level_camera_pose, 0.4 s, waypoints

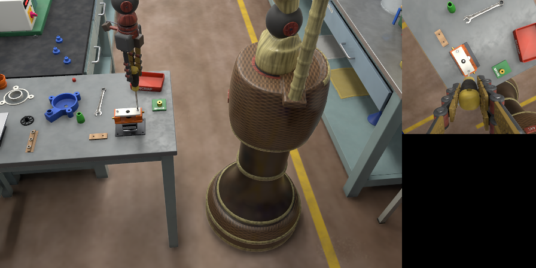R -225 849 1059, -3 100 0, 36 1 93, 31. Base. Camera 1974, 1 74 67, 100 -2 0
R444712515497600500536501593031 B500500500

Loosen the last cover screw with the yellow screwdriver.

R444710515497600501537500593000
